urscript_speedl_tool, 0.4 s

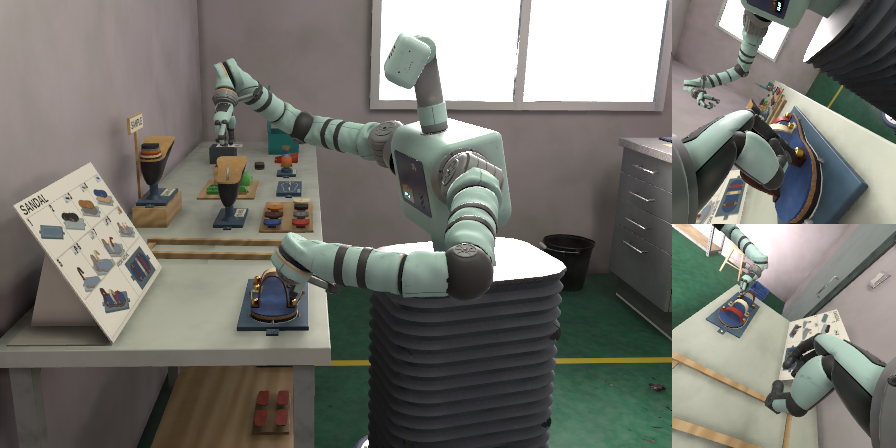R -272 270 1696, 10 99 -2, -22 0 -98, 12, tips 15 22 90, 15 57 92, 5 37 62. L -84 499 1254, -22 92 34, -6 33 -94, 0, tips 17 -37 67, 14 -40 105, 5 -37 63. Base. Camera 548, 0 27 96, 100 -1 0

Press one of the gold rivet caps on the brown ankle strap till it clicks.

speedl(in_tool([-0.005, 0.003, 0.005, 0.00, 0.00, 0.00]), a=5) # right
rq_move(217) # right
set_thumb([0.000, 0.000, 0.000]) # right
set_index([0.000, 0.000, 0.000]) # right
set_middle([0.000, 0.000, 0.000]) # right
speedl(in_tool([-0.016, -0.004, -0.035, 0.03, -0.02, -0.01]), a=5) # left
rq_move(255) # left
set_thumb([0.000, 0.000, 0.000]) # left
set_index([0.000, 0.000, 0.000]) # left
set_middle([0.000, 0.000, 0.000]) # left
set_base([0.000, 0.000, 0.000])
